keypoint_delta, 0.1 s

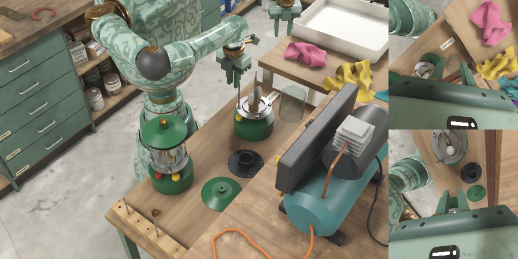R 74 905 1088, 0 100 1, 72 1 -70, 18. L 277 902 1361, 0 100 -1, 100 0 1, 35. Base. Camera 1209, -5 72 69, 100 6 0

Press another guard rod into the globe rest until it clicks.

R475505439498500497503500504 L500500500500500499500500499 B500500500
